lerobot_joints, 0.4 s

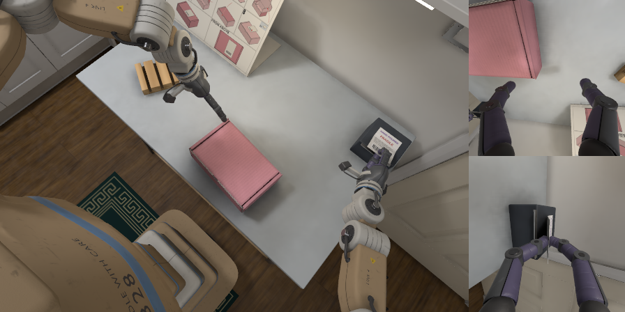R joints 63 23 -89 45 2 -15 89, 718 -255 946, 90 14 -42, 42 0 91, 0, tips 0 -4 145, 0 9 146. L joints 100 26 -116 83 -53 9 53, 498 187 968, 18 -23 -96, 14 97 -20, 111, tips 0 65 147, 0 -62 148. Torso joints 571. Base. Camera 228 -121 1670, 27 20 -94, 68 -73 4
{"right_j1.pos": 63.3, "right_j2.pos": 22.5, "right_j3.pos": -89.3, "right_j4.pos": 45.4, "right_j5.pos": 2.3, "right_j6.pos": -15.0, "right_j7.pos": 88.6, "right_grip.pos": 0, "right_thumb_x.pos": 0.0, "right_thumb_y.pos": -3.5, "right_thumb_z.pos": 145.3, "right_index_x.pos": 0.0, "right_index_y.pos": 8.6, "right_index_z.pos": 146.5, "left_j1.pos": 100.3, "left_j2.pos": 26.1, "left_j3.pos": -115.6, "left_j4.pos": 83.3, "left_j5.pos": -52.5, "left_j6.pos": 8.6, "left_j7.pos": 53.1, "left_grip.pos": 88, "left_thumb_x.pos": 0.0, "left_thumb_y.pos": 65.0, "left_thumb_z.pos": 147.0, "left_index_x.pos": 0.0, "left_index_y.pos": -62.3, "left_index_z.pos": 147.7, "t1.pos": 570.7, "forward.pos": 0.0, "left.pos": 0.0, "turn_left.pos": 0.0}

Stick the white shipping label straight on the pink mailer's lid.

{"right_j1.pos": 69.6, "right_j2.pos": 22.1, "right_j3.pos": -91.6, "right_j4.pos": 44.6, "right_j5.pos": -3.0, "right_j6.pos": -14.5, "right_j7.pos": 92.9, "right_grip.pos": 0, "right_thumb_x.pos": 0.0, "right_thumb_y.pos": 3.9, "right_thumb_z.pos": 142.0, "right_index_x.pos": 0.0, "right_index_y.pos": -3.7, "right_index_z.pos": 140.5, "left_j1.pos": 100.3, "left_j2.pos": 26.1, "left_j3.pos": -115.6, "left_j4.pos": 83.3, "left_j5.pos": -52.6, "left_j6.pos": 8.7, "left_j7.pos": 53.1, "left_grip.pos": 100, "left_thumb_x.pos": 0.0, "left_thumb_y.pos": 76.0, "left_thumb_z.pos": 146.2, "left_index_x.pos": 0.0, "left_index_y.pos": -74.1, "left_index_z.pos": 146.2, "t1.pos": 570.1, "forward.pos": 0.2, "left.pos": 0.0, "turn_left.pos": 0.0}
